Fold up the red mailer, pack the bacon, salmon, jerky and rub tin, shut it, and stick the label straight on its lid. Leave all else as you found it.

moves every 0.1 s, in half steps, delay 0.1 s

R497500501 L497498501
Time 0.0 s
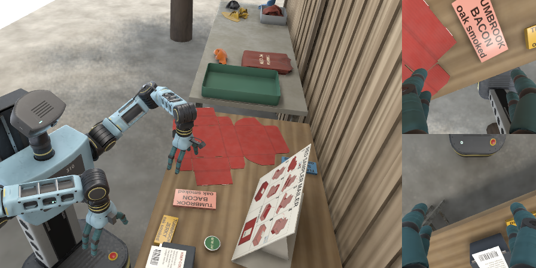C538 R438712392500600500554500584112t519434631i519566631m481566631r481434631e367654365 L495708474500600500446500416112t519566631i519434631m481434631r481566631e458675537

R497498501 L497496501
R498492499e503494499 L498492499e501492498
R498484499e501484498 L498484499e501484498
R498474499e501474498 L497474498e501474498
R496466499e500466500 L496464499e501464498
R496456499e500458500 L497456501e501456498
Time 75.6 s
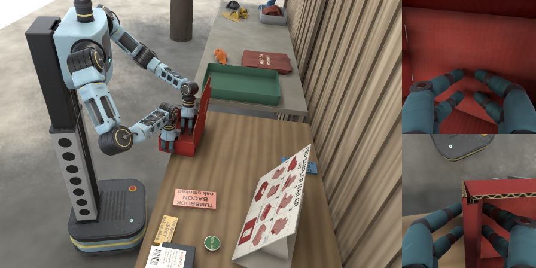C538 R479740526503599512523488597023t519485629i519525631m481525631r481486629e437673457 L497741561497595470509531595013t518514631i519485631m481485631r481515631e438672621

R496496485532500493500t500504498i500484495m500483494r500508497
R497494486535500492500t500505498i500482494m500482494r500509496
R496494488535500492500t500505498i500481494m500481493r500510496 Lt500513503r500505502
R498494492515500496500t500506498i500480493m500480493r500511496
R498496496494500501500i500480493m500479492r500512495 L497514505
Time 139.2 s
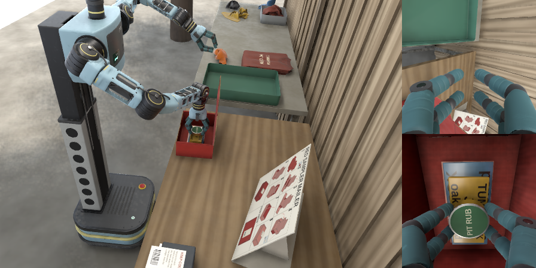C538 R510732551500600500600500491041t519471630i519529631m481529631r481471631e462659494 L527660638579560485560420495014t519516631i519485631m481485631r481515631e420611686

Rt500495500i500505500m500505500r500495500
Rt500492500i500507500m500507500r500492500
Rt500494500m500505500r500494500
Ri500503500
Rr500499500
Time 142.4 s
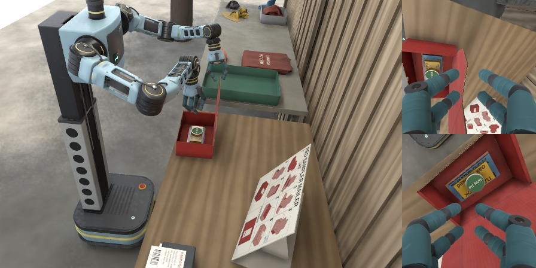C538 R506694544518598496561492578020t519481630i519517630m481517630r481483630e466642476 L534681594521593471597482514026t519521631i519479631m481479631r481521631e464650656

R501448460491432492500
R503450456491432492500
R506450453491432492500m500501500r500499500
R509452448491430489500
R511456445491430489500
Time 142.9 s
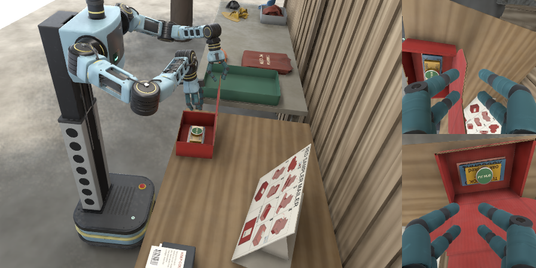C538 R507683535525597501515495599025t519479631i519520631m481521631r481479631e462634466 L534681594522593471597482514026t519521631i519479631m481479631r481521631e464650656

R514458441490430490500
R517460439491432492500
R520464436491432492500
R524468434492430490500
R529472430491430489500
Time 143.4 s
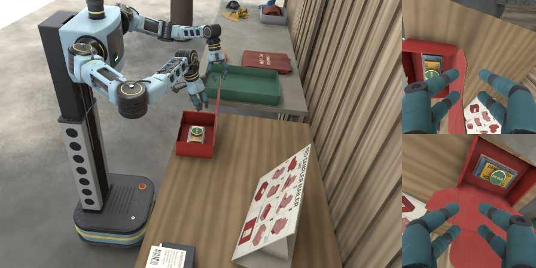C538 R511675522529595509464502593025t519479631i519521631m481521631r481479631e454629454 L534681594522593471597482514026t519521631i519479631m481479631r481521631e464650656

R533480428491430489500
R537488426491430489500e469488474
R543500427491430489500
R548514434491432489500
R548540458491432489500
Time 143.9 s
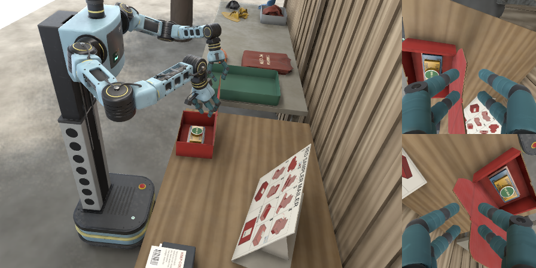C538 R519672507529594519423511563025t519479631i519521631m481521631r481479631e446626446 L534680594522593471597482514026t519521631i519479631m481479631r481521631e464650656

R545556485491434489500
R528548502493452493500
hold
R501508503
hold
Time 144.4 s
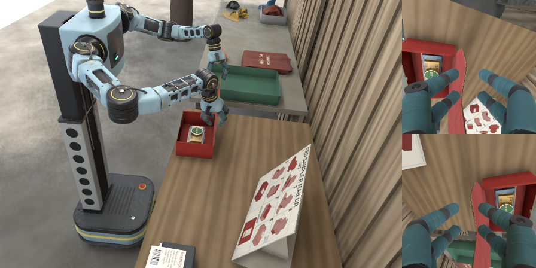C538 R527680504526593525407517531025t519479631i519521631m481521631r481479631e448630448 L535681594522593471597482514026t519521631i519479631m481479631r481521631e464650656

hold
hold
R499500502
hold
R499500504
hold
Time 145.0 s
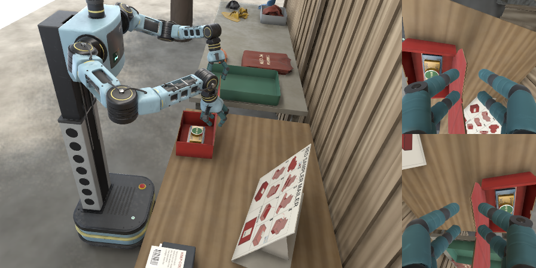C538 R527681504526593525407518531025t519479631i519521631m481521631r481479631e448630448 L535681594522593471597482514026t519521631i519479631m481479631r481521631e464650656

R498498503
hold
hold
R502524508 L500524493
R504550515501500503500 L503550485501500503500
R505570521 L502570480
